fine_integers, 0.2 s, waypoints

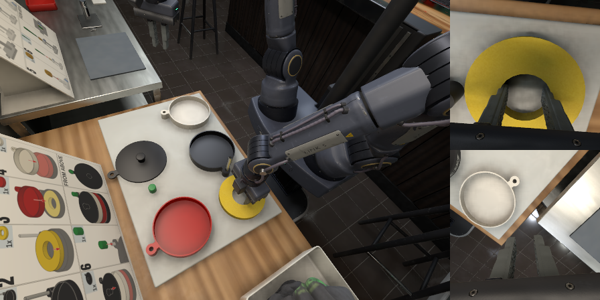R 448 -357 255, 0 0 -100, 72 -69 0, 22. L 390 113 26, 0 0 -100, 0 100 0, 42. Base. Camera 641 274 631, -38 -44 -81, -86 49 13
44791,-35731,25542,-28889,-12321,18,2216,38982,11324,2616,45,-31367,3,4195,0,0,0

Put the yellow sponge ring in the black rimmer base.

44792,-35729,25544,-28889,-12321,17,2216,38940,11320,4859,50,-31387,29,4456,28,-5,-5
